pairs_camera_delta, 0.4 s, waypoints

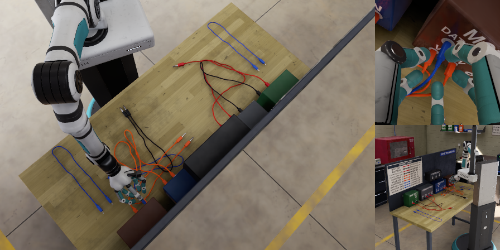R -204 282 1201, 48 72 51, -84 55 3, 42, tips 0 -29 147, 27 -9 147, 17 23 147, -17 23 147, -28 -9 147. Base. Camera 1351, 4 -31 -95

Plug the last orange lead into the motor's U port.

position x=-25 y=-39 z=-29 rotation rx=+0.1 ry=-0.3 rz=-0.7 grip=-1 thumb thumb_x=+0 thumb_y=-1 thumb_z=+0 index index_x=+0 index_y=+0 index_z=+0 middle middle_x=+0 middle_y=+0 middle_z=+0 ring ring_x=+0 ring_y=+0 ring_z=+0 little little_x=+0 little_y=+0 little_z=+0
